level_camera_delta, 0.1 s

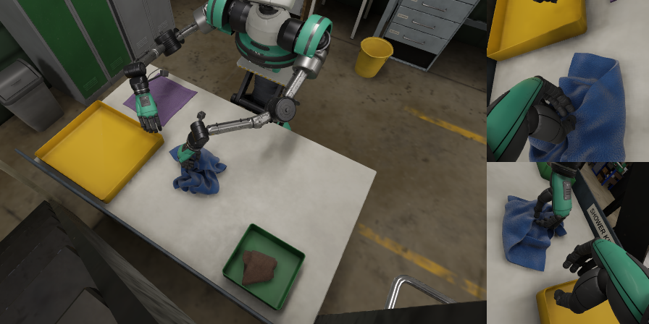R -343 910 706, 3 100 -8, 32 -8 -94, 38, tips 15 20 124, 21 73 125, 4 74 125, -13 74 122, -28 76 109. L -186 986 582, 27 96 -1, 96 -27 -5, 4, tips 16 -41 121, 21 -59 124, 4 -62 124, -12 -59 122, -28 -61 109. Base. Camera 1044, 1 86 50, 100 -1 0

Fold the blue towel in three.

R502501499500500500499t500500500i500500500m500501500r500500500l500500500 L501497500500500500496t500496499i500503499m500502500r500501500l500501500 B500500500
